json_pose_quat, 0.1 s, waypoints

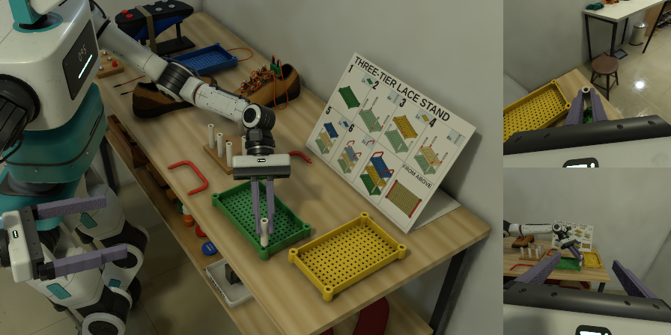R 283 -387 285, 86 48 -16, 49 -87 1, 128. L 554 -211 104, 8 -80 -60, -100 -10 0, 16. Camera 577 -1042 979, -5 77 -64, 100 5 -1
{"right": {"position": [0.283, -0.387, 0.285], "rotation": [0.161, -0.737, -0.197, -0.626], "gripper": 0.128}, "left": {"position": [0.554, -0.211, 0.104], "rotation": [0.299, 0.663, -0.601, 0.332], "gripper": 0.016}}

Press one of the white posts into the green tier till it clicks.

{"right": {"rotation": [0.158, -0.738, -0.194, -0.627]}, "left": {"position": [0.553, -0.210, 0.091], "rotation": [0.296, 0.664, -0.602, 0.331], "gripper": 0.000}}
